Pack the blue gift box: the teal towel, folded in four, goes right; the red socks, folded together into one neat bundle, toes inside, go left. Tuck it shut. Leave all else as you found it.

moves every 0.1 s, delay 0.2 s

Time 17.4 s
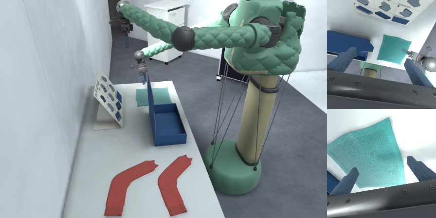C533 R460735707516596476502524597110e543667806 L440631641500600500485500599110e526592548

R496502476504497503500e475490477
R496502479504498503500e477490478
R496501480504498503500e477489478
R496501483504498503500e479489479
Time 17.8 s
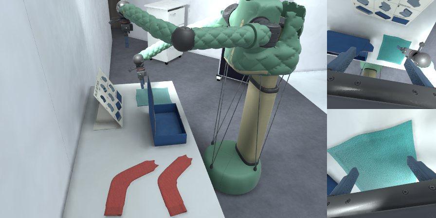C533 R458737697513598483497518598110e533661799 L440631641500600500485500599110e526591548

R495500484504498503500e480489479
R495500487504498503500e481490479
R496500489504499503500e483490481
R496499490503499503500e484490482
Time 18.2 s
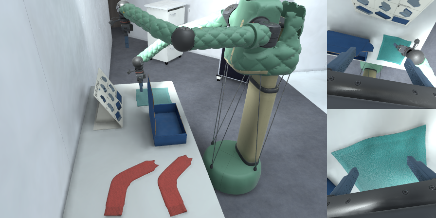C533 R455738690509599488494512599110e527657794 L440631641500600500485500599110e526591548

R496499491503498503500e485491482
R496499493503498503500e487492483
R497498494503499503500e488493484
R497498496503499502500e489494485
